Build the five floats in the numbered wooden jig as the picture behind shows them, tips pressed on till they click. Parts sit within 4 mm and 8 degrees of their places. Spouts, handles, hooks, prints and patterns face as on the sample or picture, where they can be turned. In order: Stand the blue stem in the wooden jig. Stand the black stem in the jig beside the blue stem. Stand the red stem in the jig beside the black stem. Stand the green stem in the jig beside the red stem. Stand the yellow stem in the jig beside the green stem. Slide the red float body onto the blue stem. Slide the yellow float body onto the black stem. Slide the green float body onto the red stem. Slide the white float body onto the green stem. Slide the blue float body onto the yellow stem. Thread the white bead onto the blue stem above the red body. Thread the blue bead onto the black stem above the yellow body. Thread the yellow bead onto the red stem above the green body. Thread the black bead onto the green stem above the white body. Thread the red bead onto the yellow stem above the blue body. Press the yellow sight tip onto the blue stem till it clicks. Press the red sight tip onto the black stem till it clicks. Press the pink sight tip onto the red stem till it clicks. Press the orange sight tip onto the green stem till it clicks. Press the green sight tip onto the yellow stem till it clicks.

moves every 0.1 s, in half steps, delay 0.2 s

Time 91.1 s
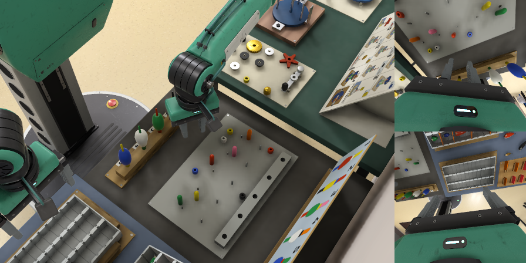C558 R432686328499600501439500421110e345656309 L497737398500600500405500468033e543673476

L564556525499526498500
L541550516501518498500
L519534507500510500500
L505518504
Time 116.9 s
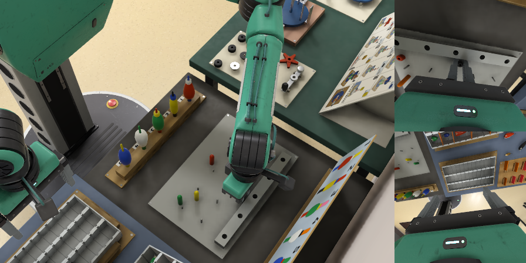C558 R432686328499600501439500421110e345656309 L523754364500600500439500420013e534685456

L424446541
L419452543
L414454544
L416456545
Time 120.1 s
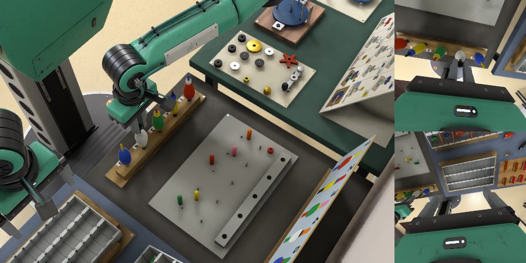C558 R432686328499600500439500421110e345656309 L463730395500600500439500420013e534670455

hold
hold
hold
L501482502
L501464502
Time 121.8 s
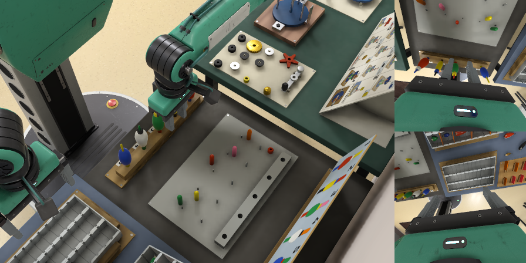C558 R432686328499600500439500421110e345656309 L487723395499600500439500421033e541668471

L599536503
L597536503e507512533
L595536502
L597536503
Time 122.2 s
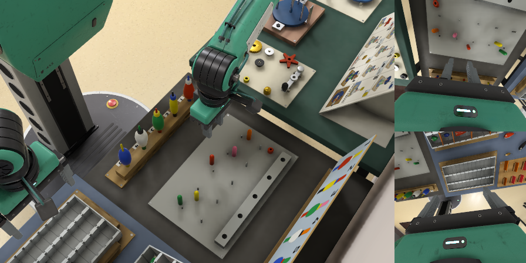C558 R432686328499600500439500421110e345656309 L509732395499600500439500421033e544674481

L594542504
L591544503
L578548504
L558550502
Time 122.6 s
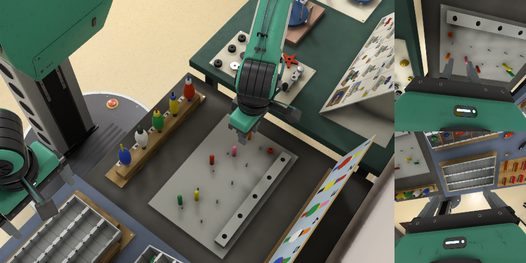C558 R432686328499600500439500421110e345656309 L530740395499600500439500421033e545677487

L532542503
L512528501
L502512501
L499502502
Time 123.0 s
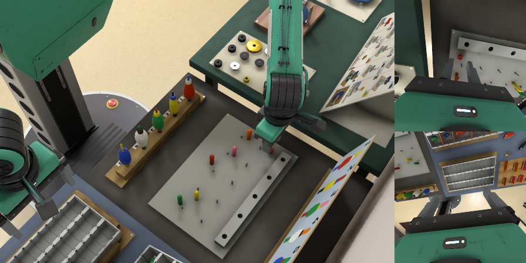C558 R432686328499600500439500421110e345656309 L543750395499600500439500421033e545682488

hold
hold
L499508502e500498494
L500518500
L500524500
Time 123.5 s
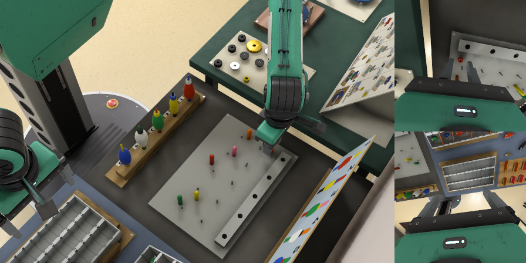C558 R432686328499600500439500421110e345656309 L543752395500600500439500421033e545683488

L499520502
L497512503
hold
L499498502
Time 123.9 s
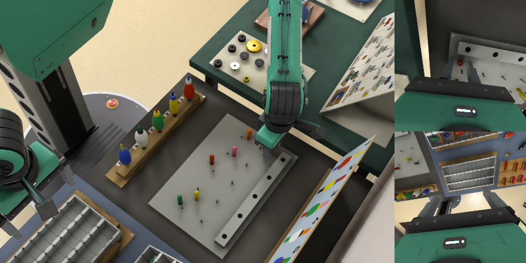C558 R432686328499600500439500421110e345656309 L543757395500600500439500420033e545685487

L499498502500500500467
hold
L499500502
hold
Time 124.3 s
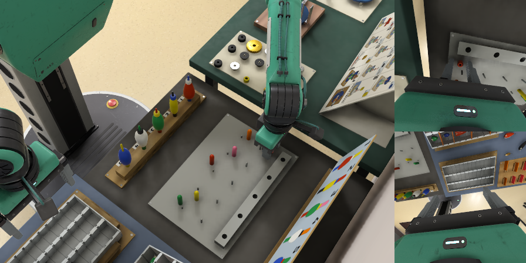C558 R432686328499600500439500421110e345656309 L543757395500600500439500420021e545685487

hold
hold
L499482502
L494462500
L470442497
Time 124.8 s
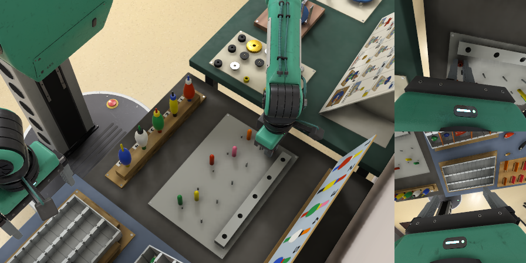C558 R432686328499600500439500421110e345656309 L543757395500600500439500420013e545685487

L443436494
L420438489e499468481
L404450487
L398460487500500500500
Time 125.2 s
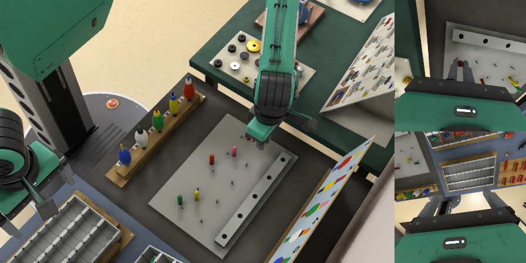C558 R432686328499600500439500421110e345656309 L535745394500600500439500420013e545681487

L394464486
L393466488
L393466488
L394466486
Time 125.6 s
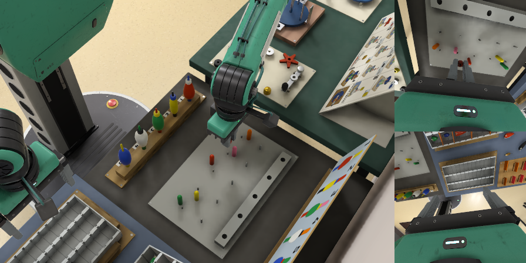C558 R432686328499600500439500421110e345657309 L513737391500600500439500420013e544676480

L392466485e479482436
L394466486e475480435
L396466487e471482433
L393466488e467484432
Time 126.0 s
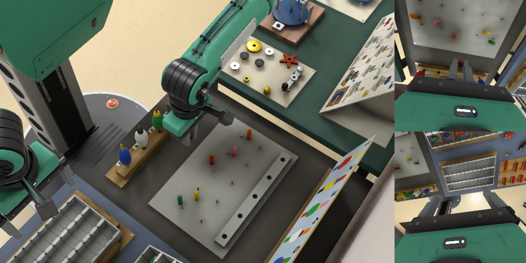C558 R432686328499600501439500421110e345657309 L489730388500600500439500420013e540673468

L397466489e460484428
L403468489e461482435
L413470490
L435480494
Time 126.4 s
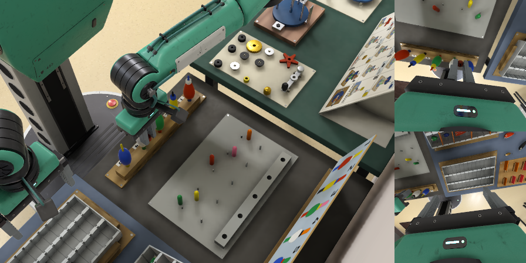C558 R432686328499600501439500421110e345657309 L467723384500600500439500420013e533669453

L457484496
L479494500
hold
hold
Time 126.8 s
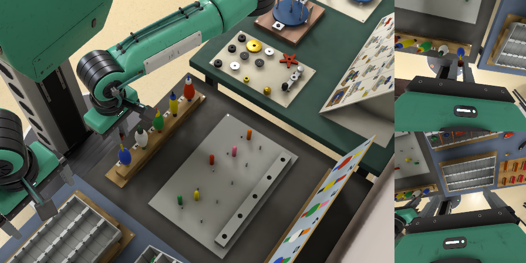C558 R432686328499600500439500421110e345657309 L454719383500600500439500420013e526665443

hold
L499498502
L499504502
L497516503
L496526505
L498528506
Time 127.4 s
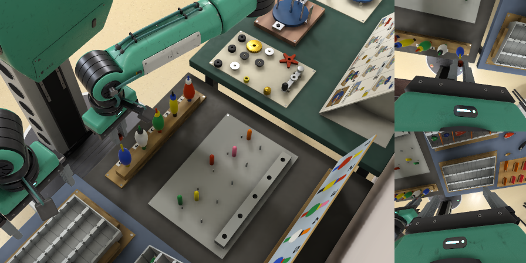C558 R432686328499600500439500421110e345657309 L454720383500600500439500420013e525666442

L499524502
L499520502
L499514502
hold
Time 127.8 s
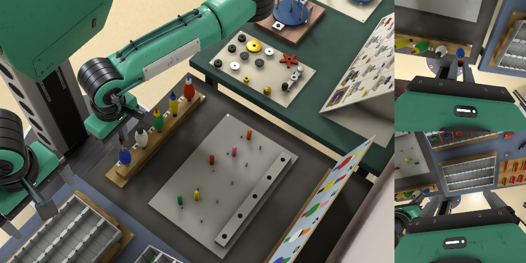C558 R432686328499600501439500421110e345657309 L454725383500600500439500420013e526669442

hold
hold
L499508504
L499518504
L501524502
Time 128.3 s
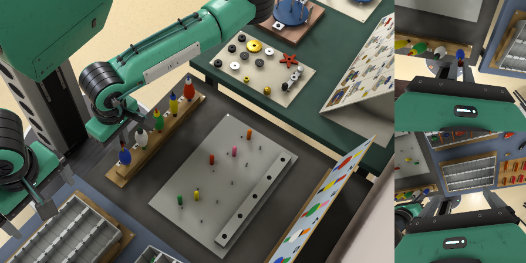C558 R432686328499600500439500421110e345657309 L454727383500600500439500420013e526670442

L501522502500500500512
L499516502
hold
hold
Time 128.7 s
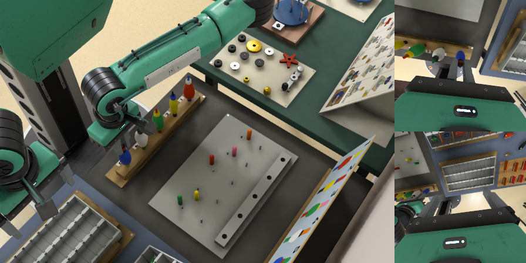C558 R432686328499600501439500421110e345657309 L454732383500600500439500420023e526673442

hold
L499480504
L499462504
L501448502
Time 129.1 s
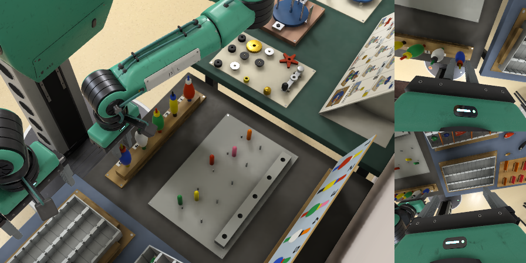C558 R432686328499600500439500421110e345657309 L454733383500600500439500420025e525674442

L504444501
L518460495
L533486487500502500504
L557514477500504500500e512506516
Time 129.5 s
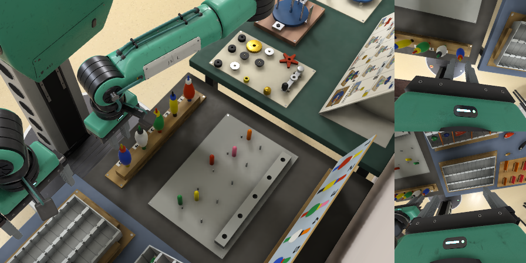C558 R432686328499600500439500421110e345657309 L454722383500600500439500421025e526668442

L574534467500506500500e517518521
L583546464500508500500e517530521
L586554462500510500500e513530518
L586556462498510499500
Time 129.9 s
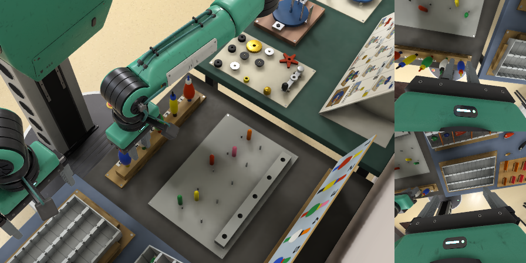C558 R432686328499600500439500421110e345656309 L467726376500600501437500423029e528669446

L586556462498510499500
L581550465498508499500
L569544470498506499500
L552532480499504498500
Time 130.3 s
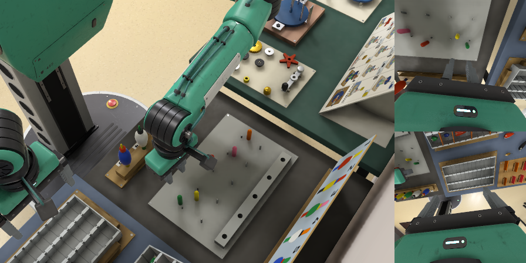C558 R432686328499600500439500421110e345656309 L486738368499600500431500428029e531676449

L533520487
L514508494
hold
L499498502
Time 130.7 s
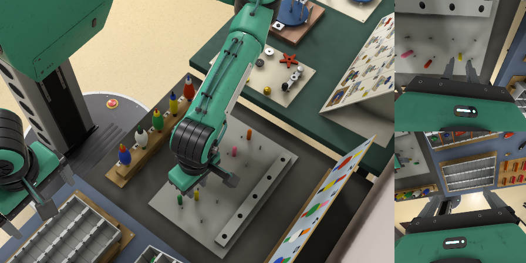C558 R432686328499600500439500421110e345656309 L496745363500600500429500429029e531681449

hold
L499500502
L499508502
L499518504
L499530504e497512497
L499536502
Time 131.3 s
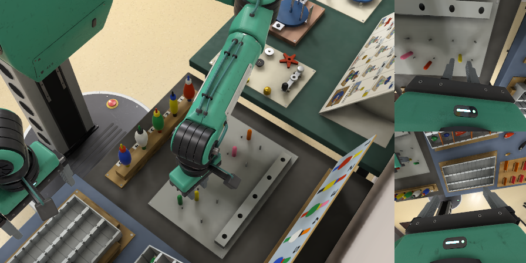C558 R432686328499600500439500421110e345656309 L496746363500600500429500429029e530681449

L499532502
L499522502
L501510504
hold
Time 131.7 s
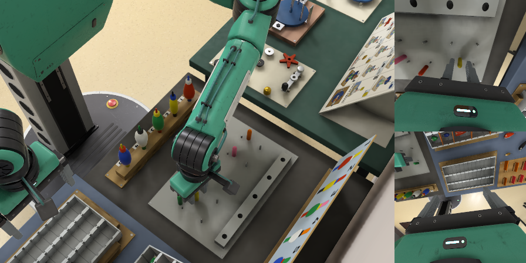C558 R432686328499600501439500421110e345656309 L496753363500600500429500429029e530684449

L499500502
L499500502500502500471
hold
hold
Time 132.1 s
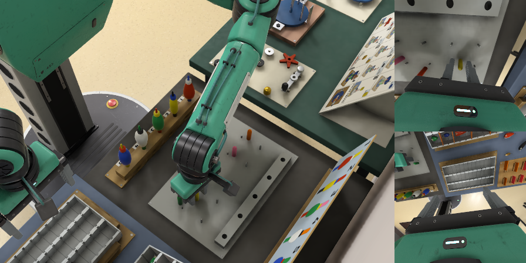C558 R432686328499600500439500421110e345656309 L497755363500600500429500429029e530685449

hold
L499498502
hold
hold
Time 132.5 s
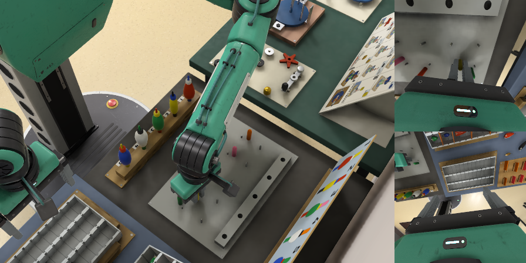C558 R432686328499600500439500421110e345656309 L497755363500600500429500430011e530685449

L499484504
L499466510500498500500
L497452530
L495448553500496500500
L495448576499496502500e533470553
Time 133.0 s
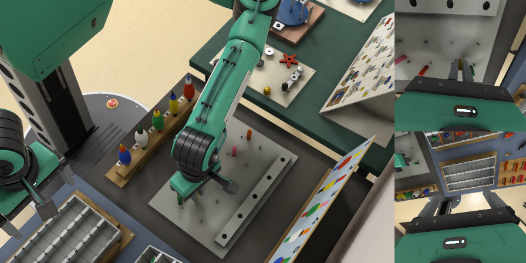C558 R432686328499600501439500421110e345656309 L496752364500600500429500429011e530684450

L495450590499496502500
L494452594500494500500
L491454595502494501500
L491456595502494501500
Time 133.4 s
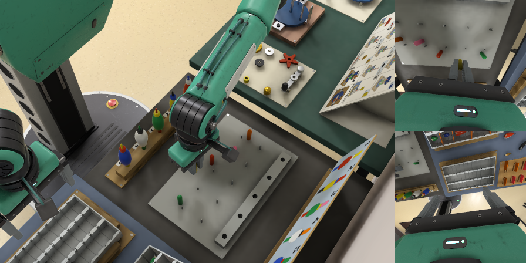C558 R432686328499600501439500421110e345657309 L496741378500600499431499428011e537678461

L493456598502494501500
L493456596502494501500e520474574
L493456598502492501500e516472575
L493458598e511474576
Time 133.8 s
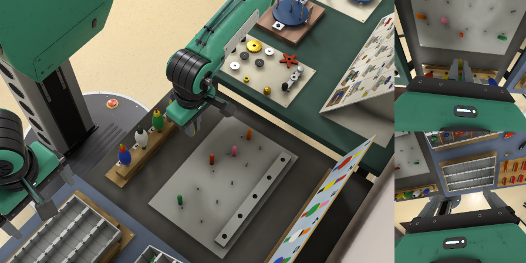C558 R432686328499600501439500421110e345657309 L494732398500600499434500425011e543673477

L493460596502494501500
L494460588
L492464577501496502500
L494474557
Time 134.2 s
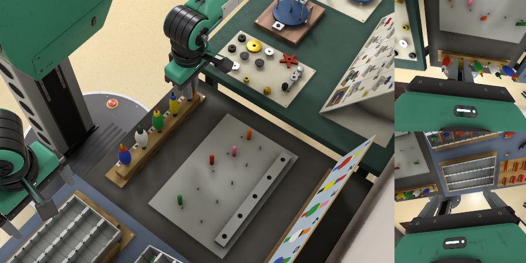C558 R432686328499600501439500421110e345656309 L493723418500600500438500422011e546667494

L498484537500498500500
L499492518
hold
L499498502
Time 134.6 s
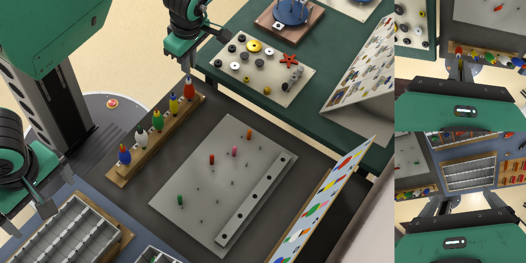C558 R432686328499600500439500421110e345656309 L492717431500600500440500420011e547665506

hold
L499500502
L499508504
L497518503
L497524503
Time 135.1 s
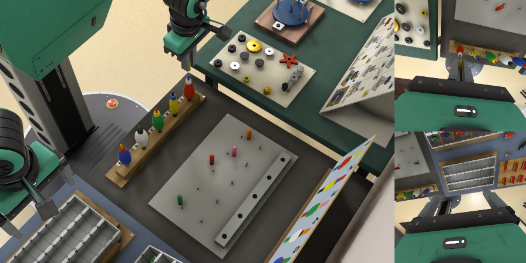C558 R432686328499600500439500421110e345656309 L492717431500600500440500420011e547665507

L497526503
L499522502
L499518502
hold
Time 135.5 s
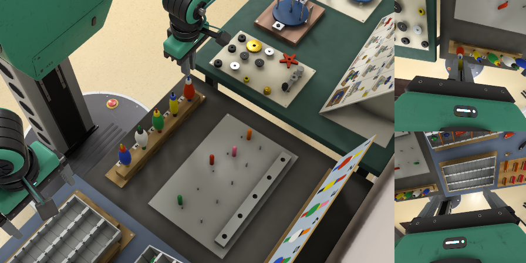C558 R432686328499600500439500421110e345656309 L491722432500600500440500420011e547668506

hold
hold
L499510502
L499520502
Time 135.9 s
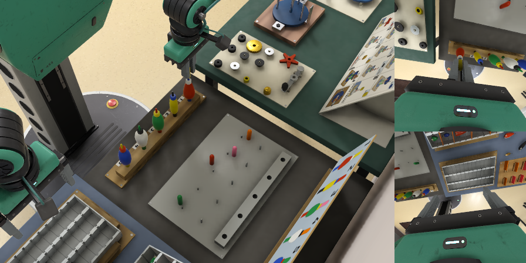C558 R432686328499600500439500421110e345656309 L491724432500600500440500420011e547669506

L501526504
L501526504
L501524504
hold
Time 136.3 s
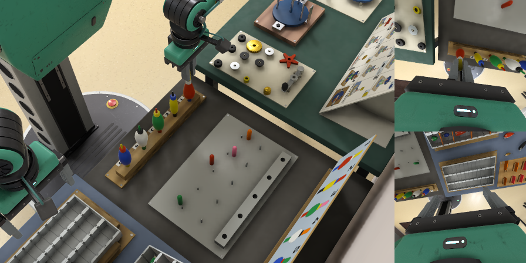C558 R432686328499600500439500421110e345656309 L491727432500600500440500420011e547671507

hold
L501508504
Re502500501 L501502504e501494498
L499500502
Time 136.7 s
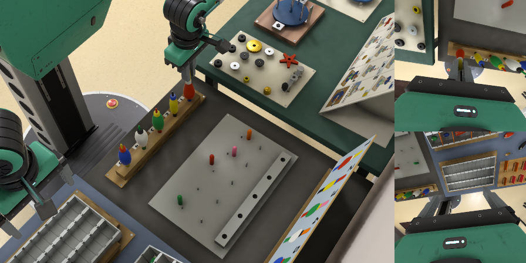C558 R432686328499600500439500421110e345656309 L491728432500600500440500420011e547671507

L499500504500500500512
hold
hold
hold
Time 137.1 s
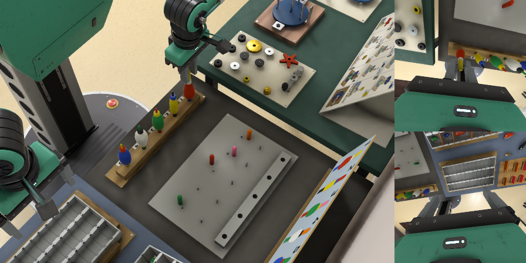C558 R432686328499600501439500421110e345656309 L492728432500600500440500420023e547670507

L499496502
L500482500
L500464500
L499446502
L500438500
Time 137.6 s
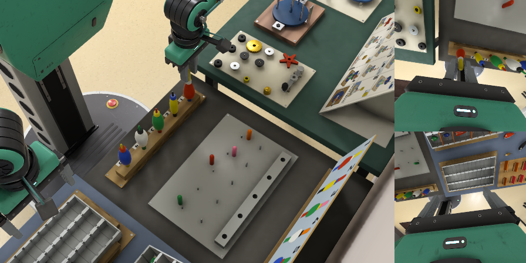C558 R432686328499600500439500421110e345656309 L492726432500600500440500420023e547669507

L503450490
L507472475500500500507
L513502454
L520526437
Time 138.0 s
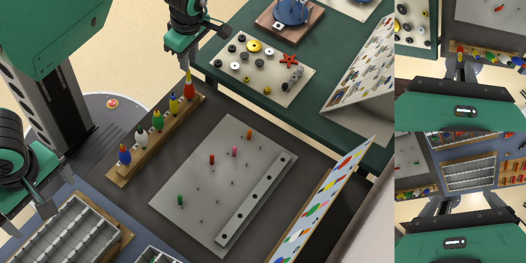C558 R432686328499600500439500421110e345656309 L492715431500600500440500420023e546663506

L524544424
L526550418e496522434
L526552416
L527552414
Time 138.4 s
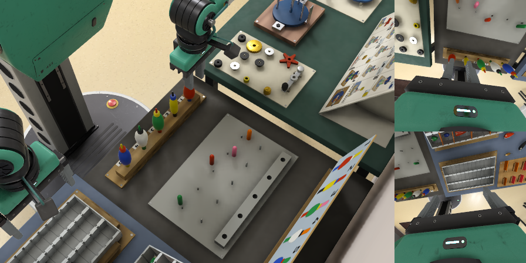C558 R432686328499600500439500421110e345656309 L496719418499600500440500420030e546666496

L529552415
L528554418
L521558433
L516560451
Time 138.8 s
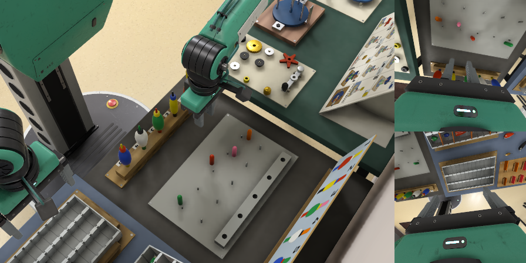C558 R432686328499600500439500421110e345656309 L502730399499600500440500420030e544672482

L510552474
L503536490
L500518500e498502493
L499504502e499494496
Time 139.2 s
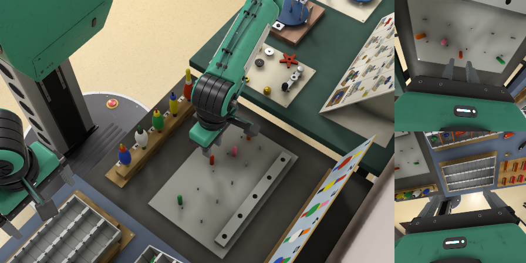C558 R432686328499600500439500421110e345656309 L506743387499600500440500420030e542679473

Le500500500
hold
hold
hold
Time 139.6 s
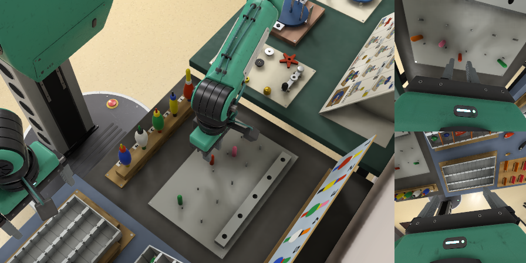C558 R432686328499600500439500421110e345656309 L506745387500600500440500420030e542679473

hold
L499508502
L499520502
L499532502
L501536502
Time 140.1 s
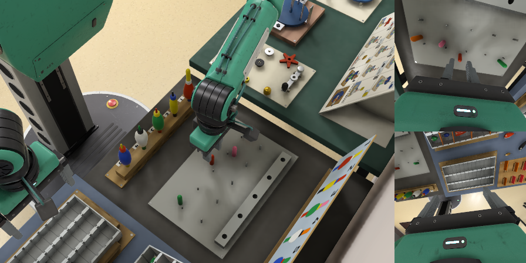C558 R432686328499600500439500421110e345656309 L506746387500600500440500420030e542680473

L501532502
L499524504
L497512503
hold
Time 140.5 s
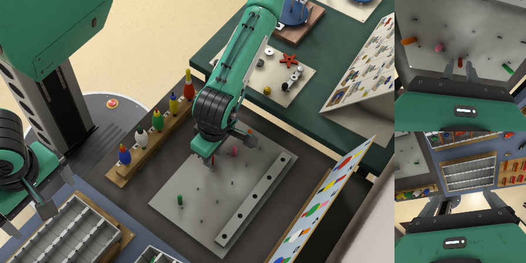C558 R432686328499600501439500421110e345656309 L506753387500600500440500420030e541684472

L499498502
L499500502500502500470
hold
L499500502500500500500
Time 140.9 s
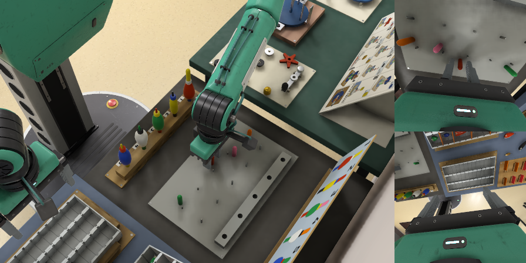C558 R432686328499600500439500421110e345656309 L506755387500600500440500420029e541685472

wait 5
L501500502
hold
hold
hold
L499486504
L496468507
L486450519
